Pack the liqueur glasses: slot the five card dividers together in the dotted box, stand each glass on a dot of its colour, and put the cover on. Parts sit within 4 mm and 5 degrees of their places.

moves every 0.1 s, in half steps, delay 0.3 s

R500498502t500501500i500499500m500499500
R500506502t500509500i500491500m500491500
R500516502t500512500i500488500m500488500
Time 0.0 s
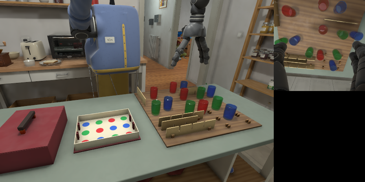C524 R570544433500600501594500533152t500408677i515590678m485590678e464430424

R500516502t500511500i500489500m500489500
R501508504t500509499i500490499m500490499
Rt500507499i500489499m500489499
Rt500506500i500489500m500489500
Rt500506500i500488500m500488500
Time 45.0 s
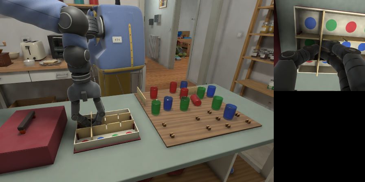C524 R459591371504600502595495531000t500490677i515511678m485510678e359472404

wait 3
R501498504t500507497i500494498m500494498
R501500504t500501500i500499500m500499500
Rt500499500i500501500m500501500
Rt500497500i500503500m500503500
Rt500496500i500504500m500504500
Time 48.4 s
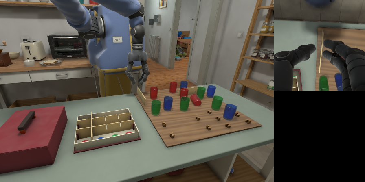C524 R505577452500600499596500526017t500479677i515519678m485519679e424450397

hold
hold
hold
R502498501
hold
hold
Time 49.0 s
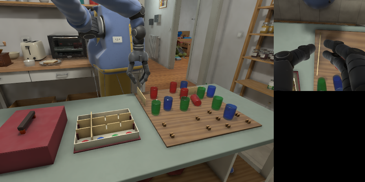C524 R506577454500600500596500527017t500479677i515519678m485519679e425451397

R501500504
R501510504
R500520502500502500500
R500530502
R500534502
R501532504
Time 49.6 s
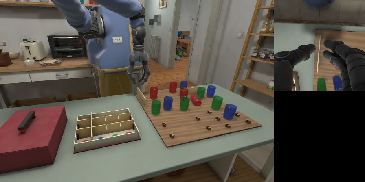C524 R506578454500600500596500527017t500479677i515519678m485519679e426452396

R501528504
R501524504e505518495
R502518501
R500510502
hold
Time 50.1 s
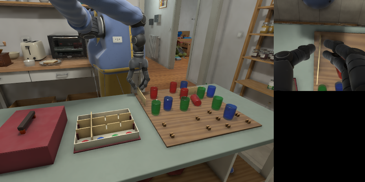C524 R506587454500600500597500526017t500479677i515519678m485519679e428459393

hold
hold
Rt500506500i500495500m500494500
hold
Rt500506500i500495500m500494500
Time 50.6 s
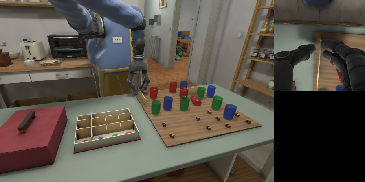C524 R506590454500600500597500526017t500479677i515519678m485519679e429460393

Rt500506500i500495500m500493500
Rt500506500i500495500m500493500
Rt500506499i500495500m500494499
Rt500501499i500498500m500498499
Rt500506497i500496498m500494497
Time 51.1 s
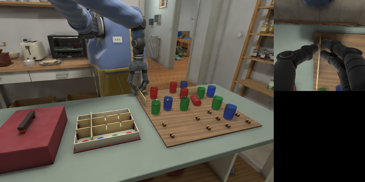C524 R506590454500600500597500526003t500487677i515513678m485512679e429460393

Rt500511495i500492496m500491496
Rt500515493i500490495m500488495
hold
R500490502
R500474502
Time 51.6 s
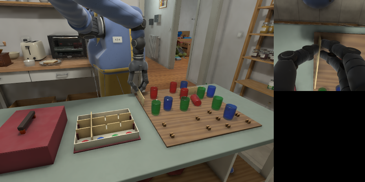C524 R506590454500600500597500526000t500489677i515511678m485509678e429460393

R494454491
R483434473
R470436452e409464515
R459458432e398482512
R452480419e397506508
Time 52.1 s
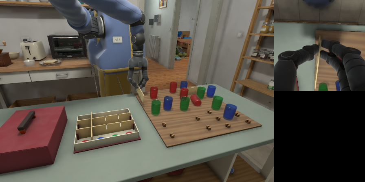C524 R505583452500600500597500526000t500490676i515510678m485509678e426457394

R451492413e401516507
R451498415499498502500
R452496417
R452496417e421510515
R449496415e430484527
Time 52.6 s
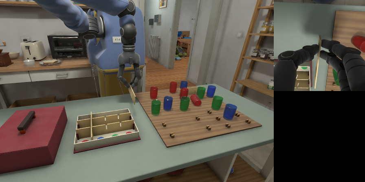C524 R493576431501600501597499526000t500490676i515510678m485509678e400453397

R451496415498498500500e434484526
R451496415e439502519
R451498415e444516513
R452500417e451518512
R460504434
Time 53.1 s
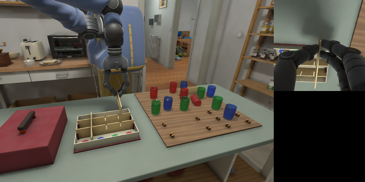C524 R479576407501600501596499528000t500490676i515510678m485509678e379453402

R473506457
R487508478
R496502493
R502498500498498500500
R503496503
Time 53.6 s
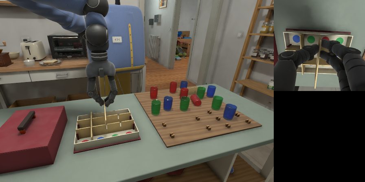C524 R469577389500600501596499528000t500490676i515510678m485509678e368457405

R501496504498500500500
R500498502500498498500
R500500502502492491500
R499504502504492489500
R499506502
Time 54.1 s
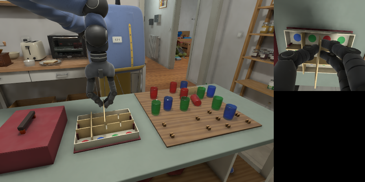C524 R468578388500600500596500528000t500490676i515510678m485509678e367457405

R502508501
R505508503
R501508504
R499508504
R501508504
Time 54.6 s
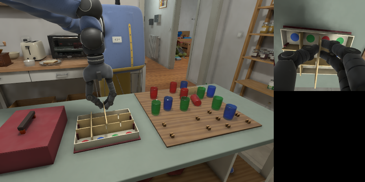C524 R468580388506600502595494532000t500490676i515510678m485509678e363461405

R500508502
R500508502
R500508502e502502500
R500508502
R503506503
